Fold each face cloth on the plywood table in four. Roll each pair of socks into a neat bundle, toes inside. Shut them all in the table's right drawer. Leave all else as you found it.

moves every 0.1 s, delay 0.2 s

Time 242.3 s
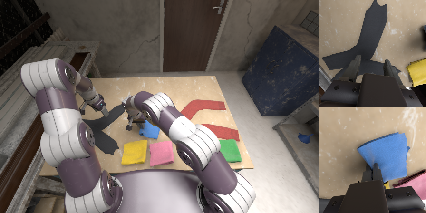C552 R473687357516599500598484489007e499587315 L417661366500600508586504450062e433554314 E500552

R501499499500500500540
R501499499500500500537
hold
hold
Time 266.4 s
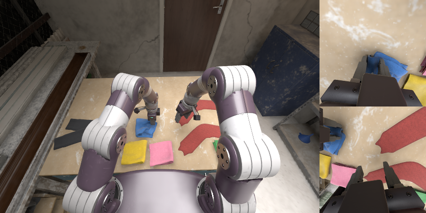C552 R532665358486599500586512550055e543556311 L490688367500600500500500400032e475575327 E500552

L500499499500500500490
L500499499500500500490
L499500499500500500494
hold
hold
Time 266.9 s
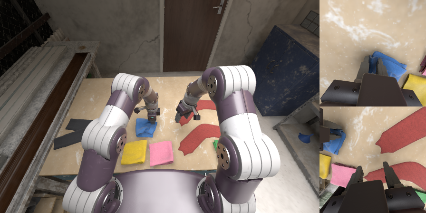C552 R532665358486599500586512550055e543556311 L490688367500600500500500400022e475575327 E500552

L500499499
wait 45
L500499499500500500492
L500499499500500500492
hold
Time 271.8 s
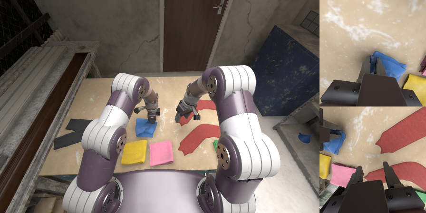C552 R532665358486599500586512550055e543556311 L490688367500600499500499400016e475575327 E500552

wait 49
L499495499
L498490498
L497485497
L496483496
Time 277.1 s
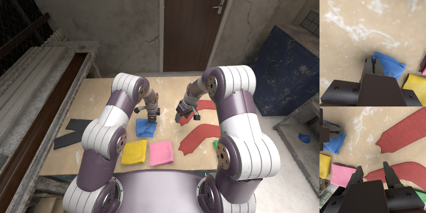C552 R532665358486599500586512550055e543556311 L490687367500600499500499400008e475575326 E500552

L495483496
L494485495500500499500
L493487494500500497500
L491488494500500496500
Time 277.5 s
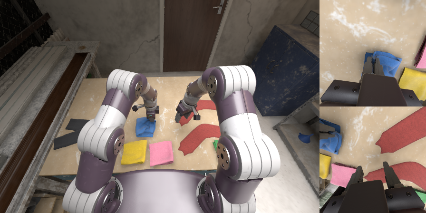C552 R532665358486599500586512550055e543556311 L488680366500600500500500400008e474569324 E500552

L490488493500500495500
L489489493500500495500
L487490492500500496500
L485491491500500496500
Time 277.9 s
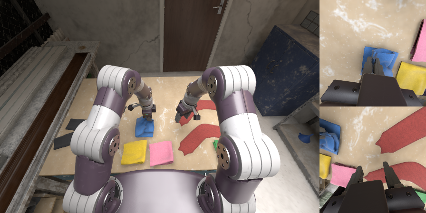C552 R532665358486599500586512550055e543556311 L485675363506600500500500400008e469563321 E500552

L483492491500500495500
L483493491500500495500
L486495492499500496500
L490497493
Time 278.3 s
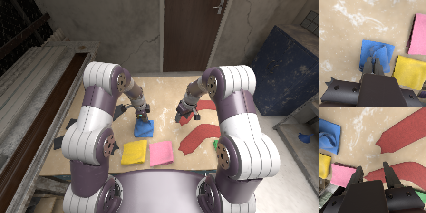C552 R532665358486599500586512550055e543556311 L478671360513599501500501400008e463559319 E500552

L494498496500500499500
hold
hold
hold
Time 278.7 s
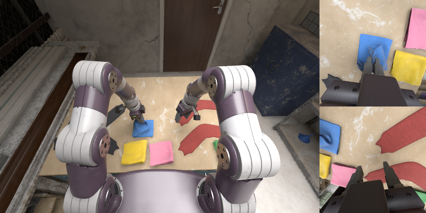C552 R532665358486599500586512550055e543556311 L474670358518598500500500400008e459557317 E500552

hold
L503501500499500501500
L505503501499500502500
L508504502498500503500
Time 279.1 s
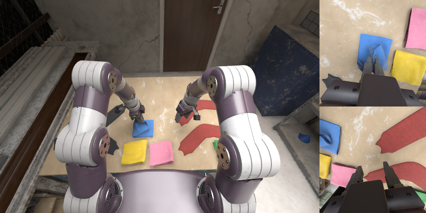C552 R532665358486599500586512550055e543556311 L474670358518598500500500400008e459557317 E500552

L511505503498501503500
L511507503498501503500
L510508502498500503500
L510508502497500504500
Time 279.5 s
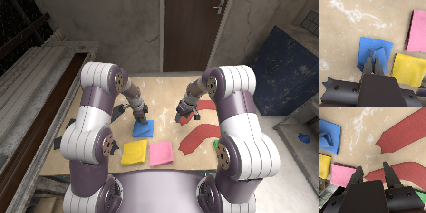C552 R532665358486599500586512550055e543556311 L478673359513599497499497400008e462560319 E500552

L510508502496500504500
L510508501496500503500
L510509500495500502500
L509510500494501502500
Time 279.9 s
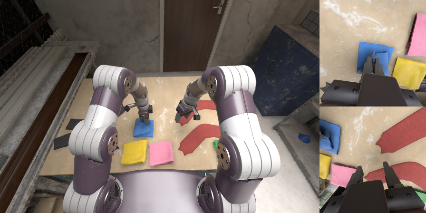C552 R532665358486599500586512550055e543556311 L482677361507599491500491400008e467565323 E500552

L507511500494501503500
L504512499494500503500
L502512499494500502500
L501510499495500501500
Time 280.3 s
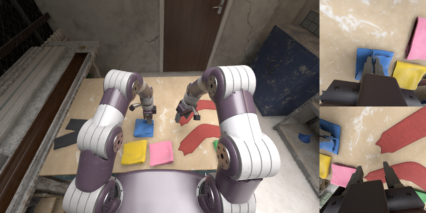C552 R532665358486599500586512550055e543556311 L486681361503598482499482402008e471572326 E500552

L501508499497500501500
hold
hold
L499500498500500500500
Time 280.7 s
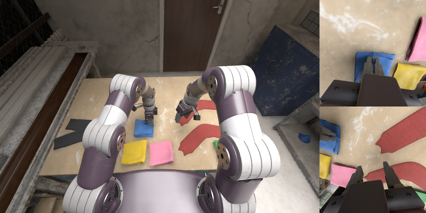C552 R532665357486599500586512550055e543556311 L486686361501597476500476403008e472578329 E500552

hold
hold
L500499499
L499495499501500500500
L498489499503500500500
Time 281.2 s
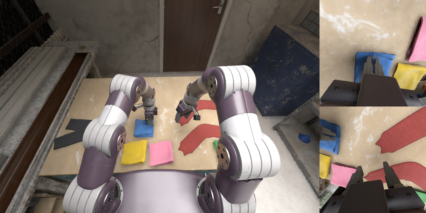C552 R532665358486599500586512550055e543556311 L486686361501597476500476403008e472579330 E500552

L497480500507500500500
L495472501510500500500
L494467502511500500500
L493467502510498501500
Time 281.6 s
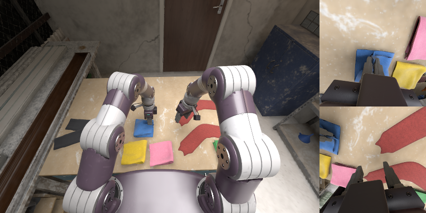C552 R532665357486599500586512550055e543556311 L485681361501598481500481402008e472573327 E500552

L493467504510496500500
L492467507510496500500
L491467509509495500500
L491467510509495500500
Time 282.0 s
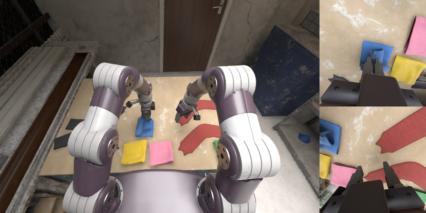C552 R532665358486599500586512550055e543556311 L483667362501600498503498400008e469559318 E500552

L492467512510495500500
L492467513510495500500
L493468513509495500500
L494468513509495500500
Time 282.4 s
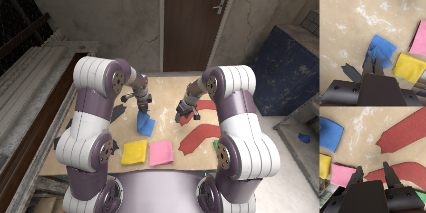C552 R532665358486599500586512550055e543556311 L479653367501599513510512401008e465550310 E500552

L495467513510494498500
L496467514510493496500
L497468514509493494500
L497468515509493493500
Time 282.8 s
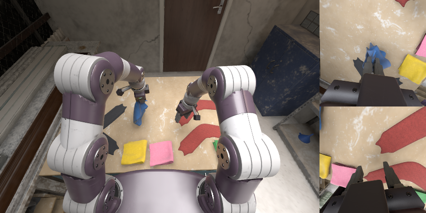C552 R532665358486599500586512550055e543556311 L476639373501596527519526405008e462544302 E500552

L497468516509493494500
L498468517509493494500
L498468517509493494500
L498468517509492494500
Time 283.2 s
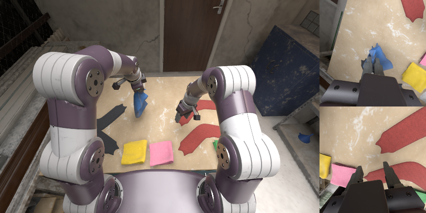C552 R532665358486599500586512550055e543556311 L475625380507591540531536412008e460540297 E500552

L498467517509492493500
L498467517509493493500
L498467517509493492500
L498468516507493490500
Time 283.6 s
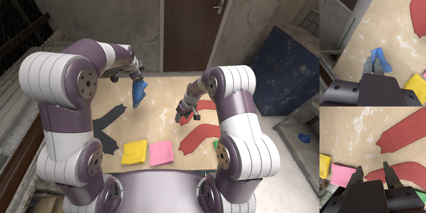C552 R532665358486599500586512550055e543556311 L474612388510585552545543422008e458538294 E500552

L499468515505494488500
L499468515504494486500
L499471513504495487500
L500478509503497490500
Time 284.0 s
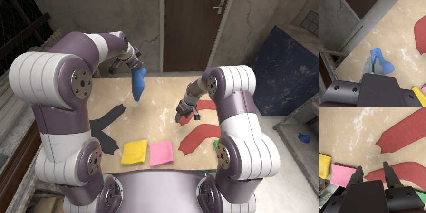C552 R532665358486599500586512550055e543556311 L474598396516577562559543431008e456537293 E500552

L500485505502498493500
L500493502
hold
L501499499501500500500
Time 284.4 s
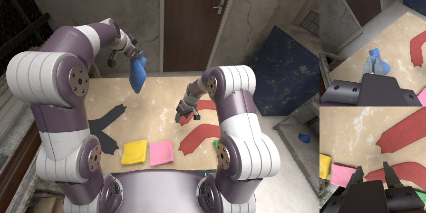C552 R532665358486599500586512550055e543556311 L474588400524571566569535436008e455537294 E500552

hold
hold
hold
hold
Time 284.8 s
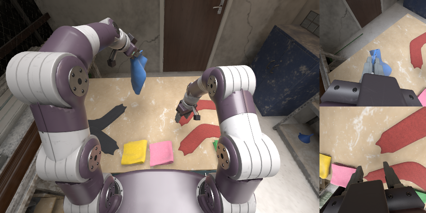C552 R532665358486599500586512550055e543556311 L474588401525571566569535437008e455537294 E500552

hold
hold
hold
hold
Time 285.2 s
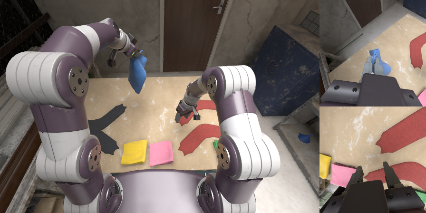C552 R532665358486599500586512550055e543556311 L474588401525571566569535437008e455537294 E500552

hold
hold
hold
hold
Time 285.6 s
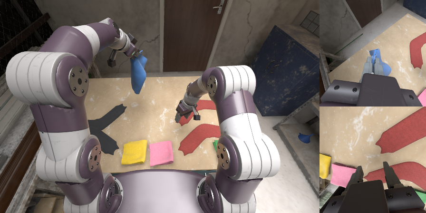C552 R532665358486599500586512550055e543556311 L474588401525571566569535437008e455537294 E500552

hold
hold
hold
hold
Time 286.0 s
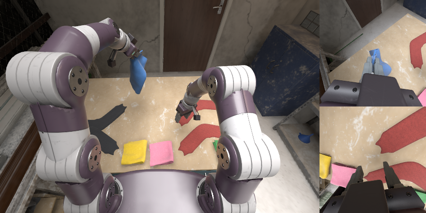C552 R532665358486599500586512550055e543556311 L474588401525571566569535437008e455537294 E500552

hold
hold
hold
hold
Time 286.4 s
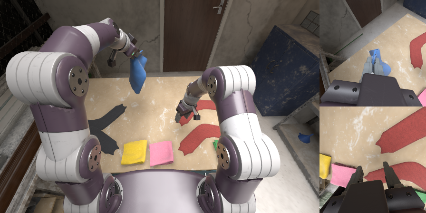C552 R532665358486599500586512550055e543556311 L474588401525571566569535437008e455537294 E500552

hold
hold
hold
hold
